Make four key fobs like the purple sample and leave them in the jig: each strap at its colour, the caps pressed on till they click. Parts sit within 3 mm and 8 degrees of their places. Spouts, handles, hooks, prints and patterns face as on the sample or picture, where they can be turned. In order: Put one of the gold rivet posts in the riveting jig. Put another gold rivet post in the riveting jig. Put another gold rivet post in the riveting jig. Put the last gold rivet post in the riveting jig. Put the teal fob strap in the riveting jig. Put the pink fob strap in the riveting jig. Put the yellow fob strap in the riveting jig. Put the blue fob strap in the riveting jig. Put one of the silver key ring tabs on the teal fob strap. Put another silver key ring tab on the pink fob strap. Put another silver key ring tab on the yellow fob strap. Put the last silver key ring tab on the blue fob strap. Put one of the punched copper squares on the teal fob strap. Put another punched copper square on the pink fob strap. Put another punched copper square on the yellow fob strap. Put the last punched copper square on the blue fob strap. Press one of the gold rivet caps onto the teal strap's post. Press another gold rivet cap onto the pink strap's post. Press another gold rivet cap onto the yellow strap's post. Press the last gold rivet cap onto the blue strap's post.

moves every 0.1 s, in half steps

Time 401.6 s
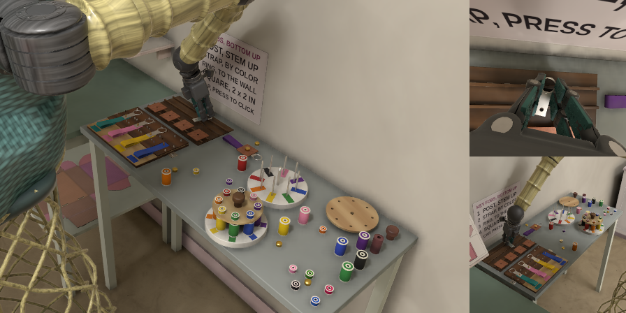C535 R489718630530594517551500414020e509580544

R498478499
R491466486500498500500
R482460467500494500500
R466464441500490500500
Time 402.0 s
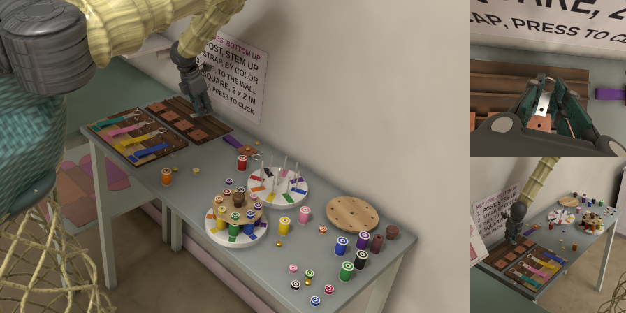C535 R486711626529594519553500415020e511573542

R452478416499486502500
R441490400499486502500
R439496396500486500500
R438502398500486500500e503476492
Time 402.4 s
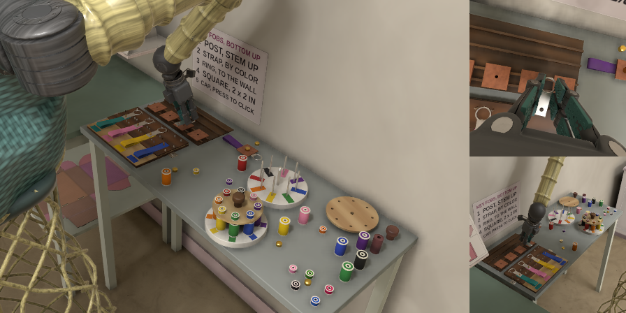C535 R474709605527594522562501422020e514564538

R443506404497486500500
R453512419497488500500
R465518440497492500500
R479520465499494502500
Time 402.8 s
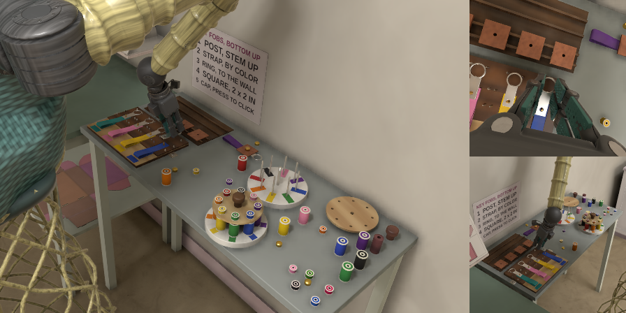C535 R465712589525594523568500427020e515564537

R492520484
R496512495
hold
R500500500
hold
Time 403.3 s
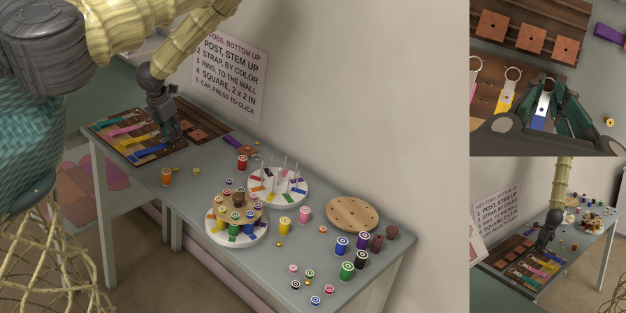C535 R464714588524594524569500428020e516566537

hold
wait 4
R500502500
R500504500
R500508500
